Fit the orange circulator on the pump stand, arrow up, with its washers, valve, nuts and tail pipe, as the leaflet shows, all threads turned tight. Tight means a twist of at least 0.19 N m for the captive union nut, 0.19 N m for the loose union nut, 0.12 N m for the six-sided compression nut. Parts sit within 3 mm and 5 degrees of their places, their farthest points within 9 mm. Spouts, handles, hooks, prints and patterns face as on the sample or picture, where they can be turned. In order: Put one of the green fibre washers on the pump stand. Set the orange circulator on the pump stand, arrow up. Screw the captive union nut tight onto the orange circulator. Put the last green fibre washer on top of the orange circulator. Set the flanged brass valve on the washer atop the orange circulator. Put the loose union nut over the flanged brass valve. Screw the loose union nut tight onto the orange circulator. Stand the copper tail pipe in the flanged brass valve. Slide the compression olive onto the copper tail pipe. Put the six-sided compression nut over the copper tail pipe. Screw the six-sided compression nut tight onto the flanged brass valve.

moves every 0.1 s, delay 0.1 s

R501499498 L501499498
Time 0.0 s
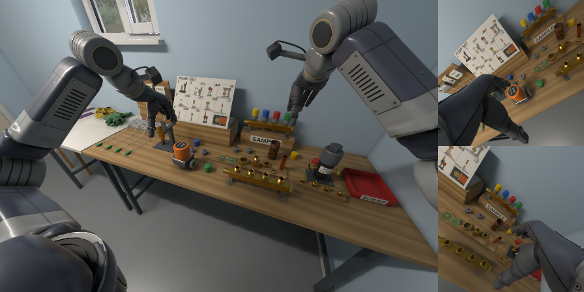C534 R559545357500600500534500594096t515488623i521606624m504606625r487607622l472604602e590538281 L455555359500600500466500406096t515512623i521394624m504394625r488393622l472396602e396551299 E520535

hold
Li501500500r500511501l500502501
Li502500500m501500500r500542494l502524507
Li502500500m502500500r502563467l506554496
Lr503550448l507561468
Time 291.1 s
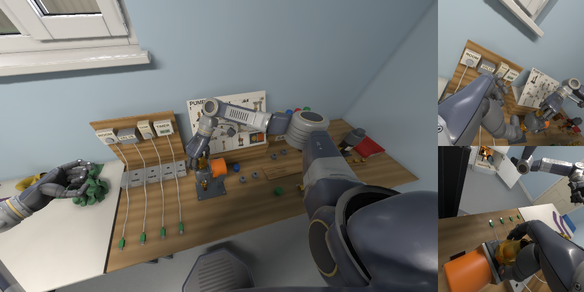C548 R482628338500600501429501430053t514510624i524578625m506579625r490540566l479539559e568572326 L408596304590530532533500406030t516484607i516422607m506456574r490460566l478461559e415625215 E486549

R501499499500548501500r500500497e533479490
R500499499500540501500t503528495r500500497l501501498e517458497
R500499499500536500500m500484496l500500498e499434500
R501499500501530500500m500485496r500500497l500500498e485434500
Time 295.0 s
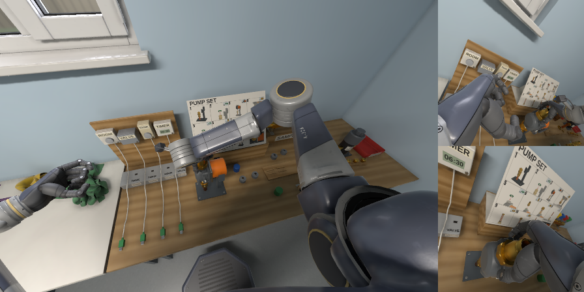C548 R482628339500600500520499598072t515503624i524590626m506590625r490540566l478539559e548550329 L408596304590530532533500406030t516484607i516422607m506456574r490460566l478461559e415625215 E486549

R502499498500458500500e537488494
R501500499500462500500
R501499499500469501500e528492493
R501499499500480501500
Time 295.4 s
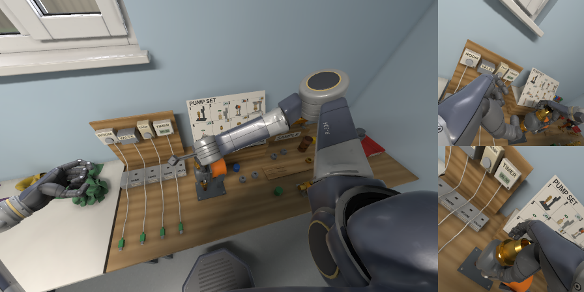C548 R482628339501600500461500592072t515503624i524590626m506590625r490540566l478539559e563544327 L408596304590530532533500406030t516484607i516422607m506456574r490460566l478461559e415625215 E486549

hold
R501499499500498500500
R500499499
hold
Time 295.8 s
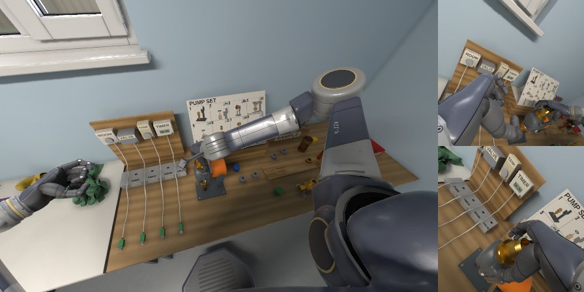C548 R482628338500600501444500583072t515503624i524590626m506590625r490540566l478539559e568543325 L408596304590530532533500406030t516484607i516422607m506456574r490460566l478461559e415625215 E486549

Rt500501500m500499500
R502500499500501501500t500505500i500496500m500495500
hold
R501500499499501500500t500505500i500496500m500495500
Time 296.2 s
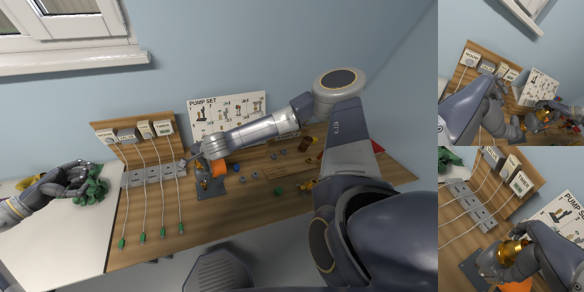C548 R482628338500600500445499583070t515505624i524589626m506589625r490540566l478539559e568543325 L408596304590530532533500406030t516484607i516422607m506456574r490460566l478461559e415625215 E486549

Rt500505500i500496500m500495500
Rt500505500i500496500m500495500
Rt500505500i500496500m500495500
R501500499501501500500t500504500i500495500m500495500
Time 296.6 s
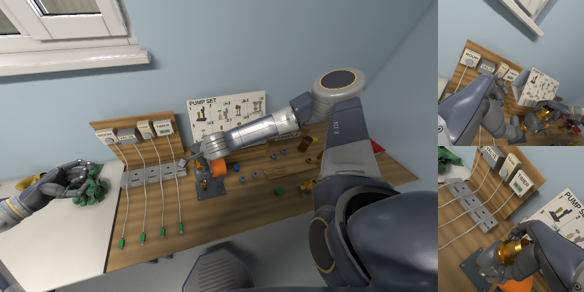C548 R482628338500600500445500584057t515511624i524584626m506582625r490540566l478539559e568543325 L408596304590530532533500406030t516484607i516422607m506456574r490460566l478461559e415625215 E486549

R501500499501503500500t500499500i500495500m501500500
R501500499500508500500i500495500
R501500500500516500500t500501500i500499500m500499500e487503504
R502499500500526500500t501512499i499495499m499493499r500500499l501500499
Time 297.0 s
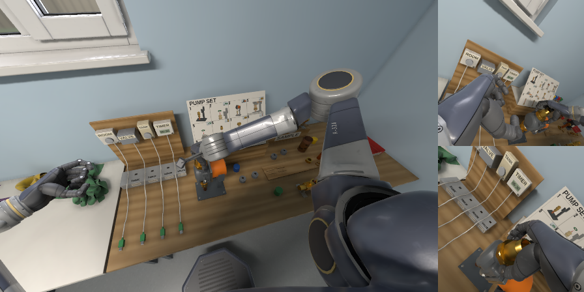C548 R482628338500600500450500587055t515511624i524579626m507581626r490540566l478539559e567544326 L408596304590530532533500406030t516484607i516422607m506456574r490460566l478461559e415625215 E486549

R502499499500534500500t501524496i499489498m499488497r500500497l501500497e469508506
R501499499500534500500t502531494i499485497m500486496
R501499499500530500500t502529494m500486496r500500497l501500497
R501499499500520500500t504530494i498484497m500484496r500500497l501500498e482506502
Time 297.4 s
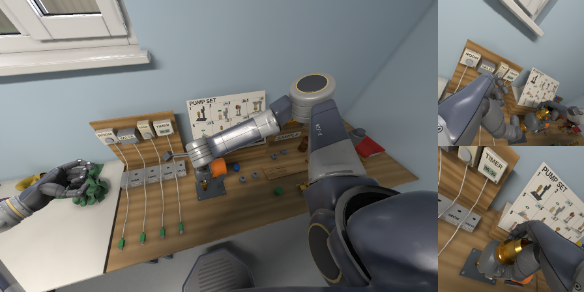C548 R482628339499600500499500600050t513513624i524578625m506579625r490540563l479539557e553549329 L408596304590530532533500406030t516484607i516422607m506456574r490460566l478461559e415625215 E486549

R501499499500508500500l500500498
Rt507530494r500500497l500500498
hold
Rt507529494i498486498m499485496l500500498
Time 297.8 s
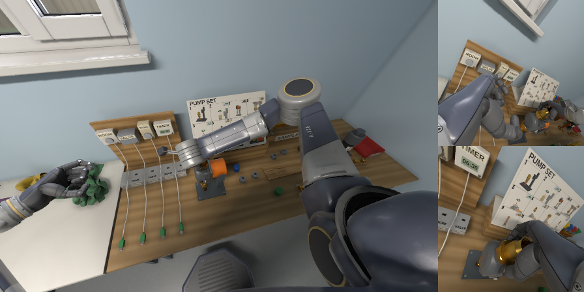C548 R482628339499600500511500599050t512513624i524577625m507579625r491540560l479539554e551549328 L408597304590530532533500406030t516484607i516422607m506456574r490460566l478461559e415625215 E486549

Rt503514498i499493499m499493498l500500499
Rt499500500i500500499m500500501r500500501l500500501
Rt500498500i500501500m500501500
Rt500497500i500503500m500503500
Rt500497500i500503501m500503500
Rt501493500i500509500m500508500r500500502l500500502
Rt502492500i499510500m500508500l500500503
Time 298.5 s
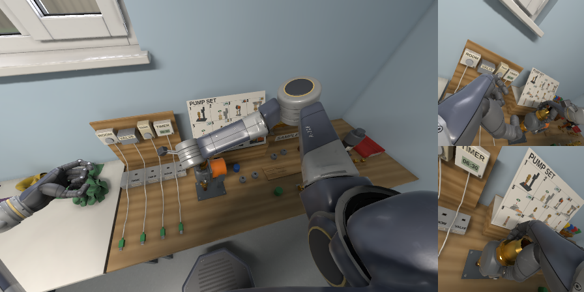C548 R482628339499600500511500599057t512510624i525581625m507583626r491540560l479539554e551549329 L408597304590530532533500406030t516484607i516422607m506456574r490460566l478461559e415625215 E486549

Rt503495500i499507500r500500502l500500503
Rr500500502l500500503
hold
Rr499500502l500500502
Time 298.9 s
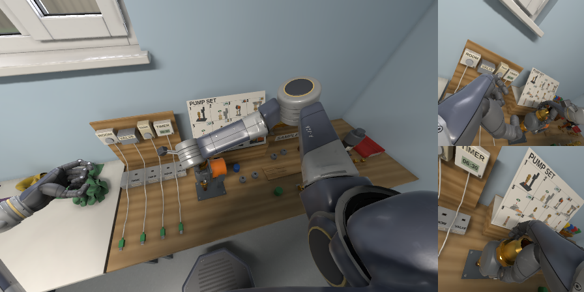C548 R482628339500600500511500599072t515503624i524590625m507590625r491540563l478539558e551549329 L408597304590530532533500406030t516484607i516422607m506456574r490460566l478461559e415625215 E486549

R502500499500499500500r499500502
R502500499500492500500
R501499499500483500500r500500501
R502499499500469500500e527490496
R502499499500455500500e539484492
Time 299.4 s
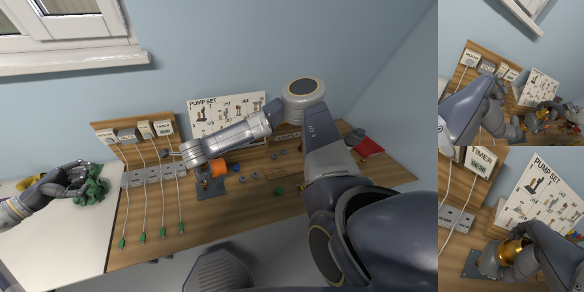C548 R482628339500600500498500600072t515503624i524590626m507590625r490540565l478539560e554549328 L408597304590530532533500406030t516484607i516422607m506456574r490460566l478461559e415625215 E486549

R502499498500450500500
R502499498500452501500e535484488
R502500498500457501500
R501499499500467501500e505477492
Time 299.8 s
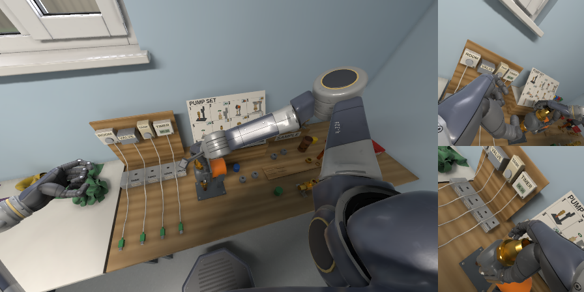C548 R482628338501600500434501575072t515503624i524590626m507590625r490540565l478539560e570541324 L408596304590530532533500406030t516484607i516422607m506456574r490460566l478461559e414625215 E486549

R500499500500476501500
R500499499500480501500e498490497
R501499499500481500500e510510500
R501499500501480500500e520534503
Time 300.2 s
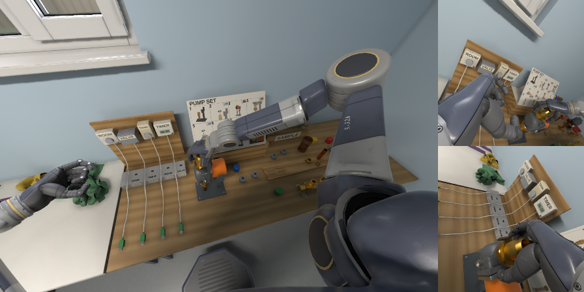C548 R482629338500600500409500542072t515503624i524590626m507590625r490540565l478539560e571534322 L408597304590530532533500406030t516484607i516422607m506456574r490460566l478461559e415625216 E486549

R502500499500477500500e527555503
R502500499500472500500e523568501
R502499498500469501500e510569499
R501499498500468501500e497557499
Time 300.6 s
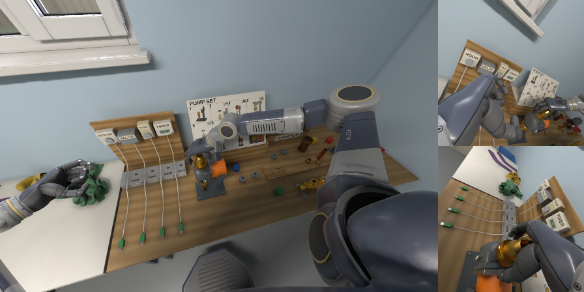C548 R482628338500600500400500508072t515503624i524590626m507590625r490540565l478539560e581555322 L408596304590530532533500406030t516484607i516422607m506456574r490460566l478461559e415625215 E486549

R501500499501470500500
R501500498501474500500
R500500498501484500500
hold
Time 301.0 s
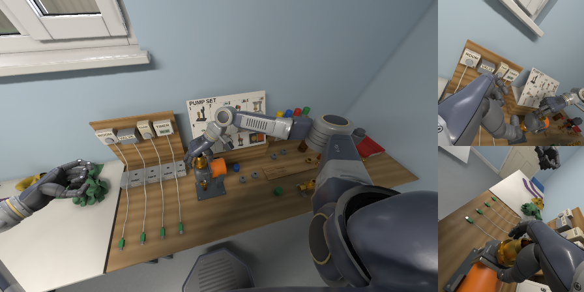C548 R482628338499600500406499465072t515503624i524590626m507590625r490540565l478539560e578571323 L408596304590530532533500406030t516484607i516422607m506456574r490460566l478461559e415625215 E486549

hold
R502499500
hold
hold
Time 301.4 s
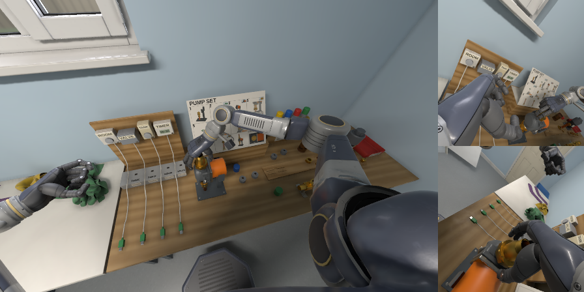C548 R482628338499600500408499460072t515503624i524590626m507590625r490540565l478539560e577572323 L408596304590530532533500406030t516484607i516422607m506456574r490460566l478461559e415625215 E486549

Rt500506500i500496500m500495500
R501499499500500499500
Rt500506500i500496500m500495500
Rt500505500i500495500m500495500
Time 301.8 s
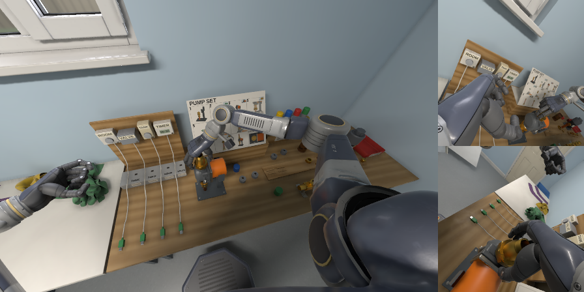C548 R482628338500600500408500460062t515509624i524586626m507586626r490540565l478539560e576571323 L408596304590530532533500406030t516484607i516422607m506456574r490460566l478461559e415625215 E486549

Rt500505500m500495500
Rt500504500i500495500m500495500
R501499499500502500500t500499500i500495500m500495500
R500499499500504500500i500495500m500498500
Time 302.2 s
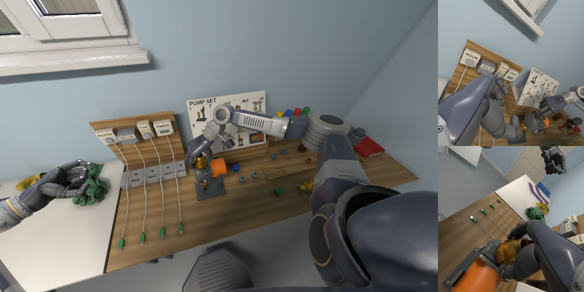C548 R482628338500600500408500461055t515511624i524581626m507581626r490540565l478539560e576571323 L408596304590530532533500406030t516484607i516422607m506456574r490460566l478461559e415625215 E486549

R500500499500511500500i500495500m500500499
R501500499500519500500t500506500i500498500m500497499e513492496
R501499499500525500500t501517499i499494499m499492498r500501498l501500498e512475498
R501499500500529500500t502527496i499488498m499487497r500500497e506452500 Le500500500
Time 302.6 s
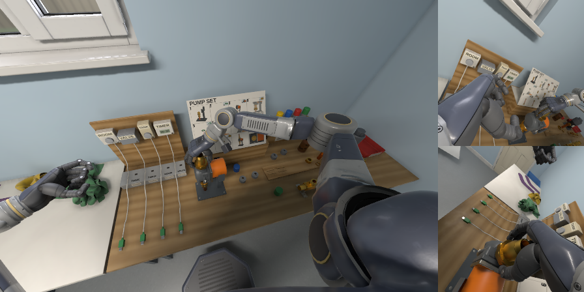C548 R482628338501600500402501481053t514511624i524578626m507580625r490540565l478539559e579569322 L408596304590530532533500406030t516484607i516422607m506456574r490460566l478461559e415625215 E486549

R501500500501531500500t504530494i498485497m499485496r500500497l501501497e497440501
R501500499500530500500t507530494i498484497m500485496r500500497e488444500
R501499499500526500500m500484496r500500497l501500498
R501499499500523500500t510529494r500500497l500500498e476457498
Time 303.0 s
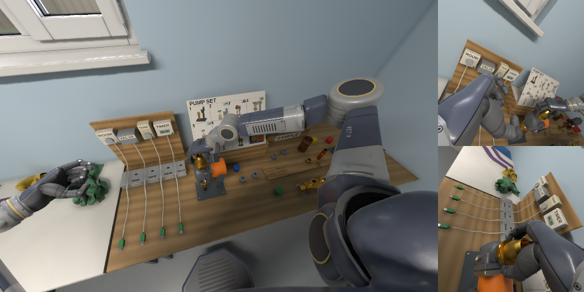C548 R482628339501600500403501525050t510514624i525578625m507579625r490540562l479540556e579547323 L408596304590530532533500406030t516484607i516422607m506456574r490460566l478461559e415625216 E486549

R501499498500522500500i497484497m499484496l500500498
R501499498499523500500t512529494r500501497l500500498
R501500498499526500500t515529494l500501498
R501499498500534500500e493518508
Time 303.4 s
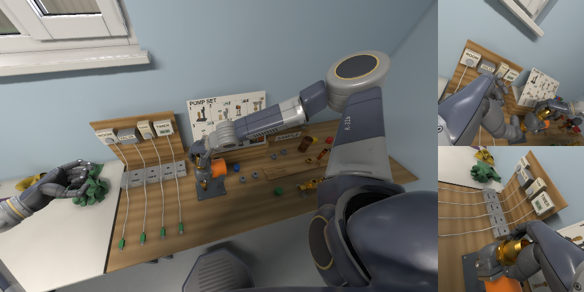C548 R482628339501600500416501554049t506514624i525577625m507578625r490540558l479540554e571535322 L408597304590530532533500406030t516484607i516422607m506456574r490460566l478461559e415625215 E486549

R500499497500542500500t520529494i496483497r500501498l500501498
R497499495500548501500e467518512
R495498493500553501500t520527494i497482496m500491498r500501499l500501499e454517512
R492498493500556501500t509524495i499486497r499502499l500501499e446518510
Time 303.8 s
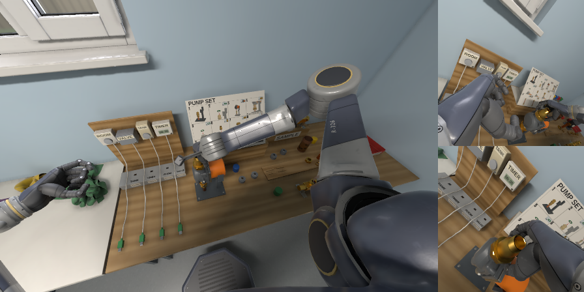C548 R483628340501600500465500594037t507520623i523576625m506568623r490541556l478541551e563541325 L408596304590530532533500406030t516484607i516422607m506456574r490460566l478461559e413625215 E486549

R489498493500557501500e443520506
R487498494500550500500i500489498e450518502
R487497496500538500500t516521495i499482497m500491498e465516500
R488497497499524501500i499482497m500490498e478510499
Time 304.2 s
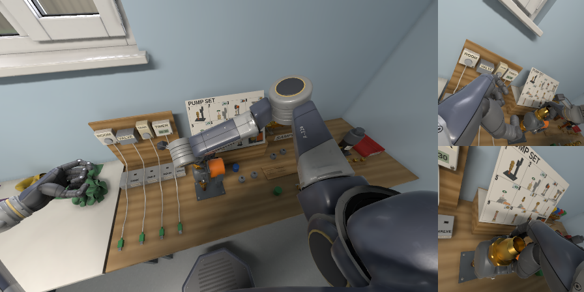C548 R484629339501600501540499592019t496534619i523572624m506565623r490543556l478542551e544549328 L407596304590530532533500406030t516484607i516422607m506456574r490460566l478461559e413625216 E486549

R488498497499511501500t520515498i499482497m500490498
Rt518511499i498482496m500489497
Rt518512498i498481495m499489496
hold
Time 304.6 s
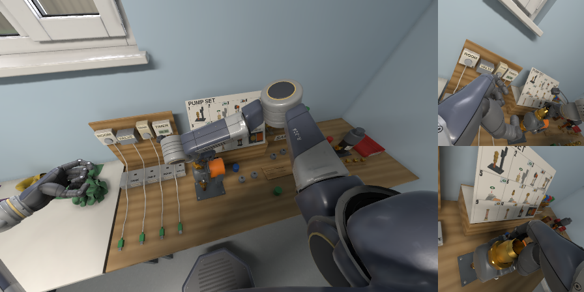C548 R484628340501600501554499584009t497541618i524568626m506562624r490543556l478542551e539551328 L407596304590530532533500406030t516484607i516422607m506456574r490460566l478461559e413625216 E486549

R489499496t518508499i498485496m500493497r500500501l500500501
R491499497499498501500t514493504i498499499m501506501r500500503l501498502
R492500497499497501500t511475506i500513500m501518502r500498507l501497507
R492500497499496501500t515466507i501518500m500524502r500498508l501498507
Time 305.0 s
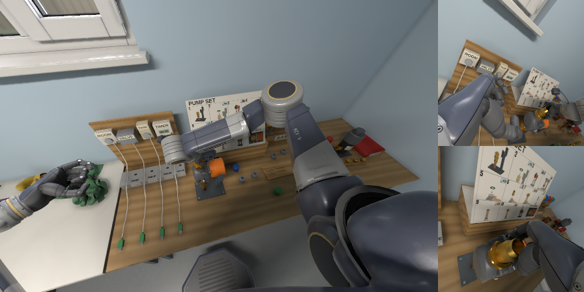C548 R484628340501600501553499585011t497541618i524570626m506564624r490543558l478541552e540550328 L407596304590530532533500406030t516484607i516422607m506456574r490460566l478461559e413625216 E486549

R492500497499496501500t516461506i500518500m500521501
R492501495498496501500t523459504i499509499m500511500r500499503
R490502492498496501500t524458502r500500502l500500501
R488502490499497501500t528457500i499500500r500500501
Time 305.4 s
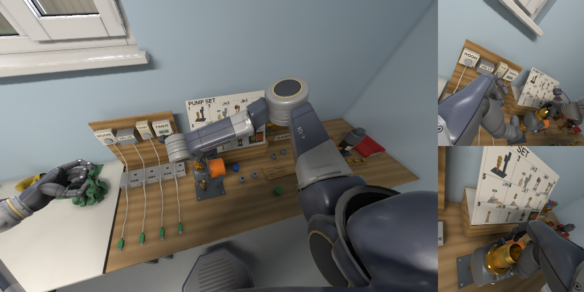C548 R485627341501600501547499588045t498527621i524588625m506587626r490540565l478539559e542549328 L407596304590530532533500406030t516484607i516422607m506456574r490460566l478461559e413625215 E486549

R485503488499498501500t531456497r500500501
R483504487499498501500t530456496
R481505487498498502500t530457495
R480505487t529458495
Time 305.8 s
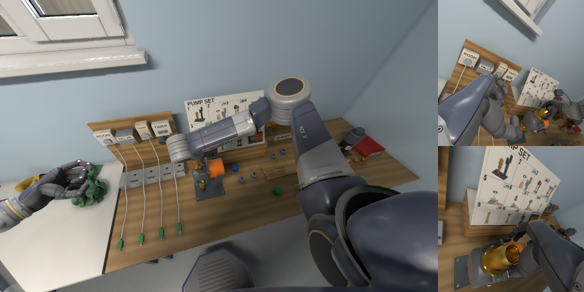C548 R485627341502600501543498590052t500521623i523588626m506588626r490540566l478539559e542549327 L407596304590530532533500406030t516484607i516422607m506456574r490460566l478461559e412625214 E486549

R480505486t530460495
R494501496t501506501
R502500499t491520505
R505500500500501500500t490520505
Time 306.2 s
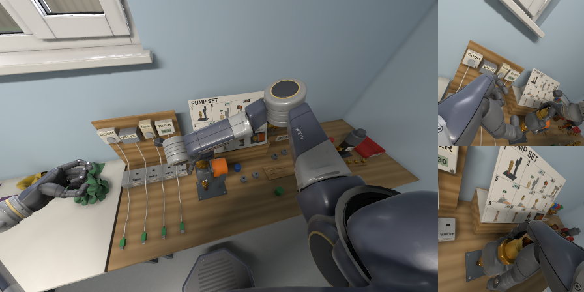C548 R483628339501600500543500590085t525488621i523588626m506588626r490540566l478539559e544550329 L408597304590529532533500406030t516484607i516422607m506456574r490460566l478461559e417625216 E486549

Rt494513502
Rt496507501
Rt497504500
hold
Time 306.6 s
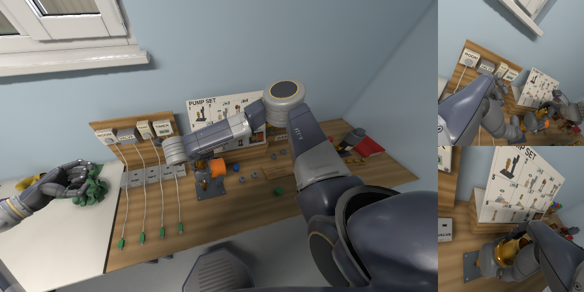C548 R482628339500600500543500590068t516505625i523588626m506588626r490540566l478539559e541550328 L408596304590530532533500406030t516484607i516422607m506456574r490460566l478461559e414625215 E486549

hold
hold
hold
R503499500
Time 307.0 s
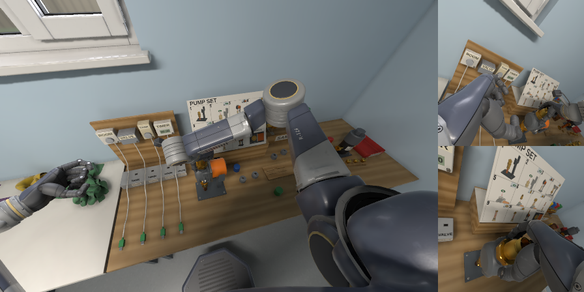C548 R482628339501600500543500590066t515507625i523588626m506588626r490540566l478539559e542550328 L408596304590530532533500406030t516484607i516422607m506456574r490460566l478461559e415625216 E486549

hold
hold
R501500499
hold
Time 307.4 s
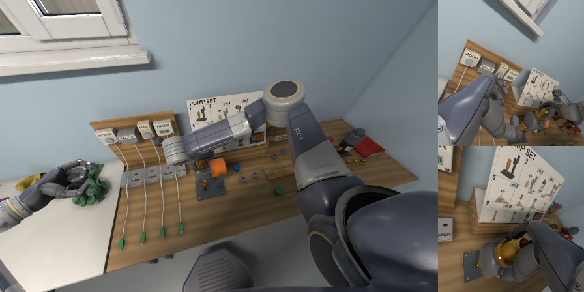C548 R482628339501600500543500590066t515507625i523588626m506588626r490540566l478539559e542550328 L408596304590530532533500406030t516484607i516422607m506456574r490460566l478461559e415625215 E486549

R502500499t500503500i500497500m500496500
R503500498m500495500
R503500498500500501500t500504500i500497500m500495500
Rt500503500i500496500m500495500
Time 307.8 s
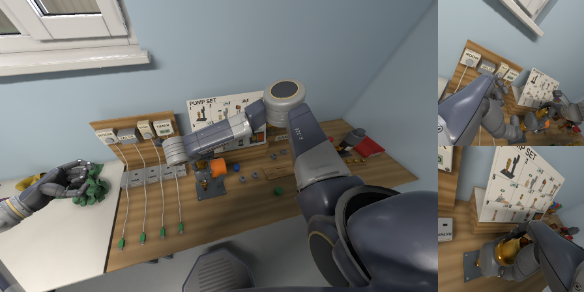C548 R483628339500600500543500590061t515509625i523585626m506584626r490540566l478539559e542550328 L408596304590530532533500406030t516484607i516422607m506456574r490460566l478461559e415625215 E486549

Rt500504500m500495500
Ri500496500m500495500
Rt500504500i500496500m500499500
Rt500499500i500496500
Rt500505500i500498500m500496499
Rt501517498i500493499m500490498r500500497l501500498
Rt502528495i499488498m500486496
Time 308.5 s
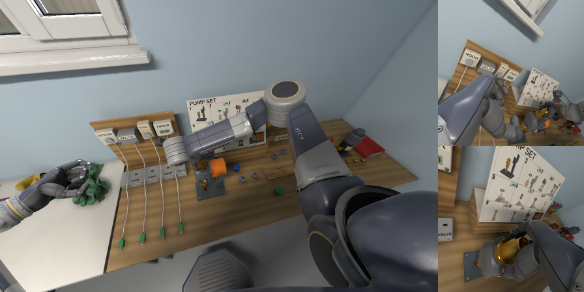C548 R483628339500600500543500590053t515512625i523581626m506580626r490540566l478539559e543550328 L408596304590530532533500406030t516484607i516422607m506456574r490460566l478461559e415625215 E486549

Rt502529494i499486498m500485496r500500497l501501497
Rt502530493i499484497m500483495r500500497
Rm500483496l501501498
Rr500500497l500500498
Ri498485498l500500498
Rr500501497l500500498
R500499498
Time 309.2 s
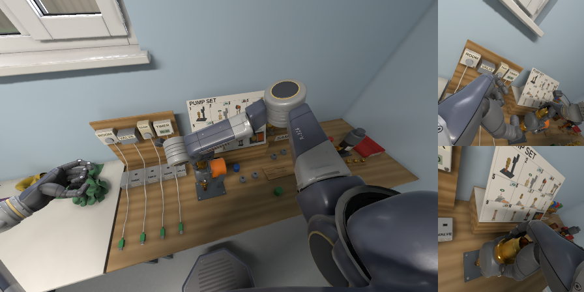C548 R483628339500600500543500590050t515514625i524579625m506578625r490540560l479540554e543551328 L408596304590530532533500406030t516484607i516422607m506456574r490460566l478461559e415625215 E486549

R499499498r500501497l500501498
hold
hold
Rr500501499l500501499
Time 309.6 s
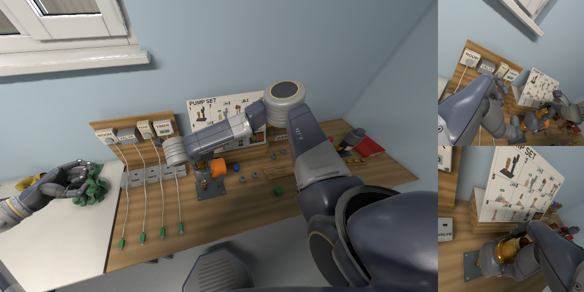C548 R482628338500600500544500590050t515514624i524580625m506579626r490542557l478541551e542551328 L408596304590530532533500406030t516484607i516422607m506456574r490460566l478461559e415625215 E486549

hold
R500499499500502500500
R500499499500505500500
R500499498500508501500
R500499498500511501500e492501499
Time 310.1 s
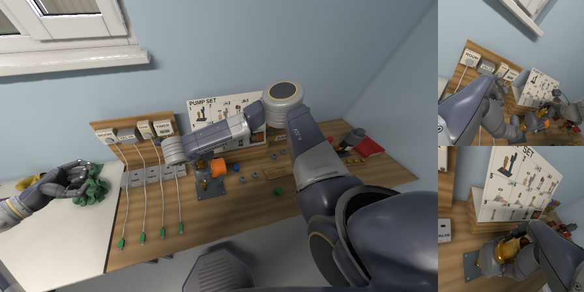C548 R482628339500600500548500588050t513514624i524580625m506579626r490542556l478542551e541551328 L408596304590530532533500406030t516484607i516422607m506456574r490460566l478461559e415625215 E486549

R500499498500513500500
R501499498500514500500t508529494m499482495r500501499
R501499498500514500500t511529494
R501498498500513500500t513529494
